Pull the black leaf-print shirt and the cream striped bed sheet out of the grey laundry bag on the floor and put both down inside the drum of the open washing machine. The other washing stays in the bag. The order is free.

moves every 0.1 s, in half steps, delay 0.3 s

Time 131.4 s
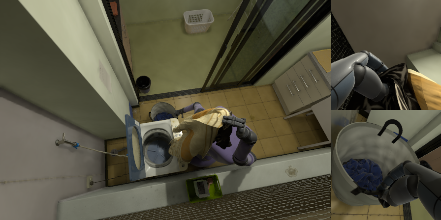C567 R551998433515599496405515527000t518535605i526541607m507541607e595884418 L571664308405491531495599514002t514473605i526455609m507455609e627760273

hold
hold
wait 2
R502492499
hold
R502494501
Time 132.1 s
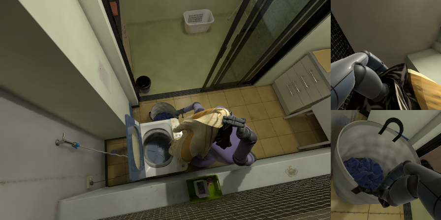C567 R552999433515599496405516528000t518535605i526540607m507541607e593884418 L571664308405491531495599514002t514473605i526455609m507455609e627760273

hold
R500502500
R502504499t502523490i500487491m500495497
R500504500t499492502i500515502m500521503
Rt499463501i500540502m500544501
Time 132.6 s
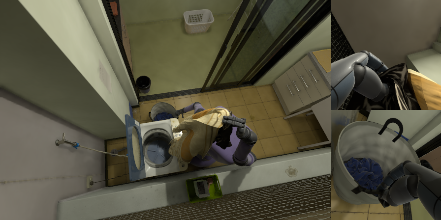C567 R552998433515599496405516528000t518535605i526541607m507541607e595884418 L571664308405491531495599514002t514473605i526455609m507455609e627760273

Rt499453499i500545501m500548500
R502498499t500457496i500533498m500537497
Rt500479496i500518496
Rt500493498m500507498
hold
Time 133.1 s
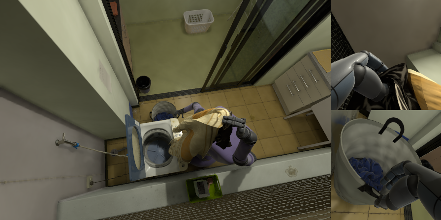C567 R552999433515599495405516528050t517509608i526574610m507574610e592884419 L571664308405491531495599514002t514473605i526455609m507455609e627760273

hold
hold
hold
hold
R502496499
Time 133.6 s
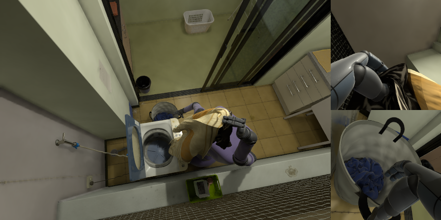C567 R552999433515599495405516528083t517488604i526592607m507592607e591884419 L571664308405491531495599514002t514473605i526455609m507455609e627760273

hold
hold
hold
R502496501
hold
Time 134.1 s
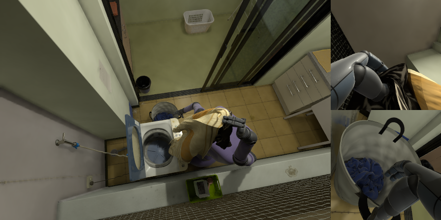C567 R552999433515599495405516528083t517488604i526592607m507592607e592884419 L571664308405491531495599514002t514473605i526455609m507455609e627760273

R502494499
R500490500
R501482498
R502474499
R502462501500498500500e564502476
R501448504
R502434506502496501500
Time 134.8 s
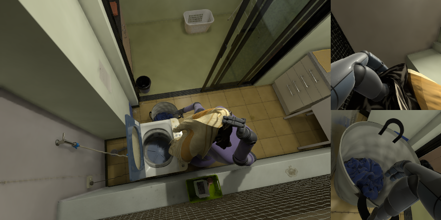C567 R552998432515599495405516528083t517488604i526592607m507592607e596884418 L571664308405491531495599514002t514473605i526455609m507455609e627760273

R500424508502494501500
R500416508500490500500
R498410507498486501500
R498412507498484501500
R498418507500484500500
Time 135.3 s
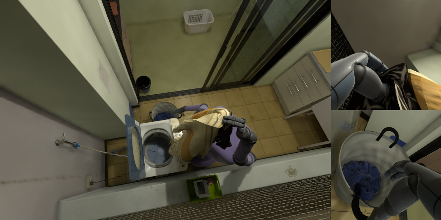C567 R552984433516599497404516525083t517488604i526592607m507592607e614882413 L571664308405491531495599514002t514473605i526455609m507455609e628760273

R499436502500488500500
R501456502499492502500
R501476502
R501490502500498500500
hold
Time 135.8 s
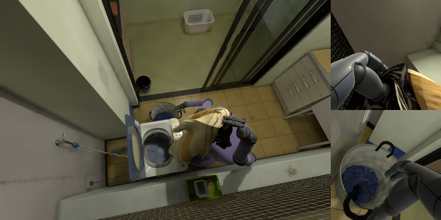C567 R551963435516599499402517512083t517488604i526592607m507592607e623869422 L571664308405491531495599514002t514473605i526455609m507455609e628760273

hold
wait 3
R501498502
hold
hold
hold
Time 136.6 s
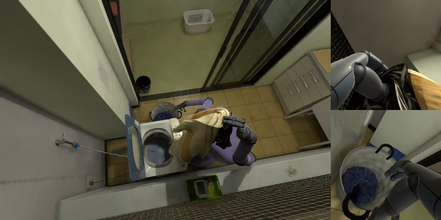C567 R551960436516599499402516510083t517488604i526592607m507592607e623866424 L571664308405491531495599514002t514473605i526455609m507455609e628760273

L506494500
R502492499e501498498 L506490500e503492503
R502484499e501490502 L509482502e502486506
R502478499e501482504 L509474502e502480506
R502472499e500476506 L507470502e502474508
R502466499e502470508 L506464500e504468507
R500460500e502466508 L506458500e507462509
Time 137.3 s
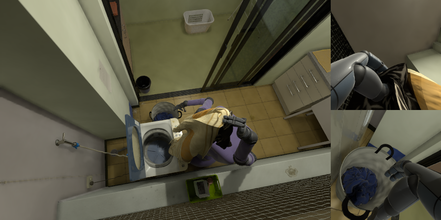C567 R551958436516599498402516510083t517488604i526592607m507592607e623865424 L571663308405491531495599514002t514473605i526455609m507455609e628758274

R502454499e504462507 L506452500e512456513
R502448499e508460508 L506446500499500502500e521450521
R502448499e508460506 L506446500e523448523
R502454499e505462505 L506452500e513454515
R502460501e504464505 L506456498e504460507
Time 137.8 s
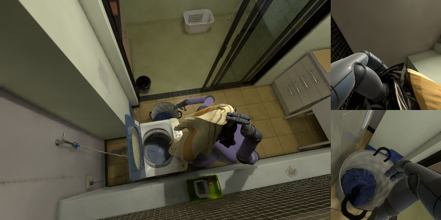C567 R550949435516599499402516510083t517488604i526592607m507592607e624857426 L572653309405491531495599514002t514473605i526455609m507455609e630749276

R502458501498500501500e504464505 L504456499e507458510
R502458499e504464505 L504456501e507460509
R502456499e503464503 L507456502e507458509
R502456499e504462505 L506454498e509456510
R502456499e503462503 L506456498e507458509
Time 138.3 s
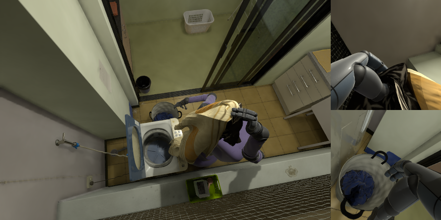C567 R550937435516599498402516510083t517488604i526592607m507592607e626847427 L572641309405491531495599513002t514473605i526455609m507455609e634737280

R502460499e501464504 L506458500e504460505
R502460501e501464504 L504458499e504462505
R502456501e503462503 L506454498e509456510
R502454499e503462503 L506454498e509456510
R502458499e503462503 L506456500e507458509
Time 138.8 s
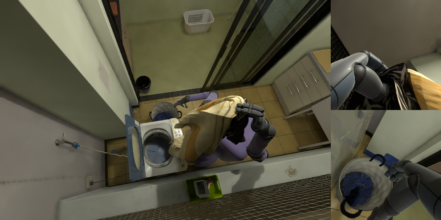C567 R550926435516599498402516510083t517488604i526592607m507592607e627837428 L572631309405491531495599513002t514473605i526455609m507455609e636726282

R502458499e501464504 L504456499e507458509
R502458499e501462504 L504456499e504458507
R502458499e501462502 L506456500e504458505
R502458499e501462502 L504458499e504460505
R502456499e501462502 L505456496e504458507
